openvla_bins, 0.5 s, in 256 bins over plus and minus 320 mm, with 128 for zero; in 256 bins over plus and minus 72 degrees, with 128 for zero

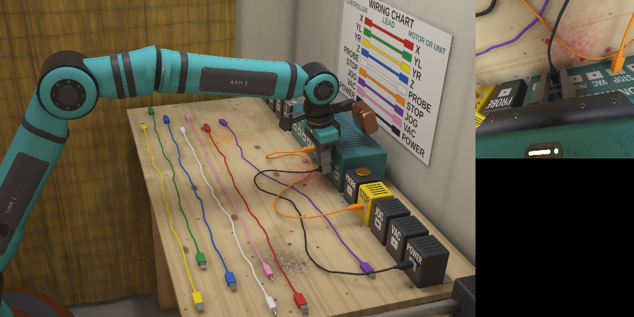R 215 18 1429, 15 85 51, -27 -46 85, 22. Camera 1587, 0 -88 -48

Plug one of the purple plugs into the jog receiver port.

126 121 122 128 132 130 49
